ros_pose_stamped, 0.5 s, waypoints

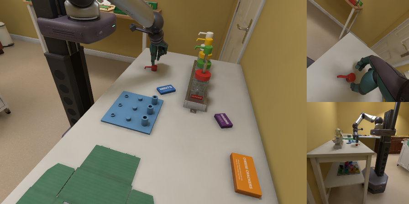R 387 74 918, 0 0 -100, 2 100 0, 46, tips 15 16 124, 24 77 125, 7 77 125, -10 40 66, -22 39 60. Base. Camera 586 -705 1289, -18 76 -63, 96 29 7
pose: {position: {x: 0.3872, y: 0.0742, z: 0.9176}, orientation: {x: -0.008, y: -1.000, z: 0.000, w: 0.001}}
gripper: {position: 0.0461}
thumb: {thumb_x: 0.0147, thumb_y: 0.0162, thumb_z: 0.1245}
index: {index_x: 0.0237, index_y: 0.0773, index_z: 0.1252}
middle: {middle_x: 0.0066, middle_y: 0.0773, middle_z: 0.1251}
ring: {ring_x: -0.0103, ring_y: 0.0400, ring_z: 0.0657}
little: {little_x: -0.0216, little_y: 0.0388, little_z: 0.0595}
base: {forward: 0.0000, left: 0.0000, turn_left: 0.000}

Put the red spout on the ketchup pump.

pose: {position: {x: 0.3872, y: 0.0750, z: 0.8799}, orientation: {x: -0.008, y: -1.000, z: 0.000, w: 0.001}}
gripper: {position: 0.0465}
thumb: {thumb_x: 0.0149, thumb_y: 0.0158, thumb_z: 0.1244}
middle: {middle_x: 0.0066, middle_y: 0.0771, middle_z: 0.1250}
ring: {ring_x: -0.0104, ring_y: 0.0401, ring_z: 0.0658}
little: {little_x: -0.0212, little_y: 0.0387, little_z: 0.0588}
base: {forward: -0.0002, left: 0.0000, turn_left: 0.000}
